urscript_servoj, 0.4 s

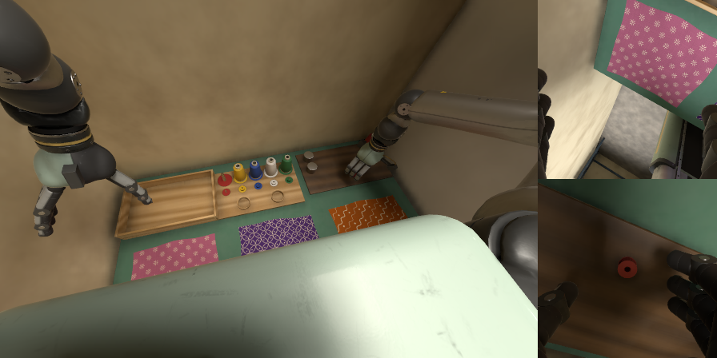R joints 92 73 -116 100 -66 -3 -3, 442 -467 861, 0 1 -100, -47 88 0, 77, tips 0 -53 145, 23 41 147, 0 42 146, -23 44 147. L joints 153 33 -138 134 -77 47 -88, 314 287 1148, -31 29 -91, 25 -89 -37, 126, tips 0 76 145, 23 -74 147, 0 -74 147, -23 -74 147. Torso joints 777. Base. Head -12 60. Camera 117 -15 1489, 49 -10 -87, -21 -98 0
servoj([1.6121, 1.2777, -2.0223, 1.7378, -1.1541, -0.0521, -0.0453]) # right
rq_move(99) # right
set_thumb([0.000, -0.053, 0.145]) # right
set_index([0.023, 0.041, 0.147]) # right
set_middle([0.000, 0.042, 0.146]) # right
set_ring([-0.023, 0.044, 0.147]) # right
servoj([2.6638, 0.5733, -2.4035, 2.3453, -1.3382, 0.8263, -1.5344]) # left
rq_move(0) # left
set_thumb([0.000, 0.076, 0.145]) # left
set_index([0.023, -0.074, 0.147]) # left
set_middle([0.000, -0.074, 0.147]) # left
set_ring([-0.023, -0.074, 0.147]) # left
set_torso([0.777])
set_base([0.000, 0.000, 0.0000])
set_head([-0.2090, 1.0457])

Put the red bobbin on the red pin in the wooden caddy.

servoj([1.6198, 1.2689, -2.0472, 1.7382, -1.1374, -0.0600, -0.2411]) # right
rq_move(160) # right
set_thumb([0.000, -0.038, 0.145]) # right
set_index([0.023, 0.026, 0.147]) # right
set_middle([0.000, 0.026, 0.146]) # right
set_ring([-0.023, 0.026, 0.147]) # right
servoj([2.6610, 0.5736, -2.4043, 2.3454, -1.3368, 0.8232, -1.5331]) # left
set_torso([0.778])
